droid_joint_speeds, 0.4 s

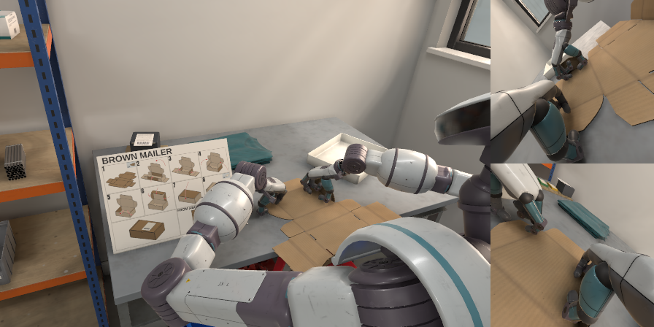R joints 86 49 -67 99 52 -57 29, 798 -189 -2, 0 1 -100, 93 38 0, 18, tips 24 31 130, 26 84 131, 8 54 91. L joints 79 34 -56 96 65 -57 -20, 782 20 6, 17 -5 -98, -41 91 -12, 26, tips 24 -26 134, 25 -90 135, 9 -54 93. Torso joints 418. Base. Camera -126 542 800, 79 -35 -51, -38 -92 6

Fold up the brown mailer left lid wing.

[0.00, 0.00, 0.00, 0.00, 0.00, 0.00, 0.00, 0.81, 0.000, 0.000, 0.000, 0.000, 0.000, 0.000, 0.000, 0.000, 0.000, 0.05, -0.01, 0.01, 0.03, 0.00, -0.06, 0.04, 0.91, 0.001, -0.003, -0.001, 0.000, 0.000, 0.000, 0.000, 0.000, 0.000, 0.000, 0.000, 0.000, 0.000]
